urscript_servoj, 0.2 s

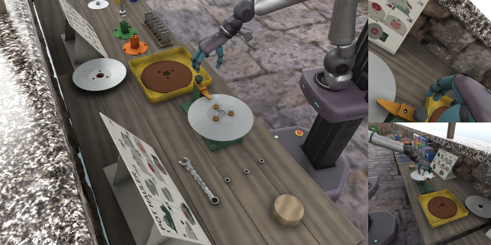R joints 19 17 14 92 10 32 -21, 615 -34 983, 8 0 -100, 99 11 8, 71, tips 15 4 125, 24 89 125, 6 90 125, -10 40 66, -22 39 60. Torso joints 536. Base. Camera 916 858 1674, -16 -66 -73, -98 22 1
servoj([0.3367, 0.2908, 0.2372, 1.5970, 0.1717, 0.5583, -0.3621])
rq_move(67)
set_thumb([0.015, 0.004, 0.125])
set_index([0.024, 0.089, 0.125])
set_middle([0.006, 0.090, 0.125])
set_ring([-0.010, 0.040, 0.066])
set_little([-0.022, 0.039, 0.060])
set_torso([0.536])
set_base([0.000, 0.000, 0.0000])

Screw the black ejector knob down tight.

servoj([0.4516, 0.3647, 0.3402, 1.4787, 0.2834, 0.6952, -0.6387])
rq_move(126)
set_thumb([0.015, 0.017, 0.125])
set_index([0.024, 0.077, 0.125])
set_middle([0.006, 0.078, 0.125])
set_little([-0.021, 0.039, 0.060])
set_base([0.000, 0.000, 0.0003])
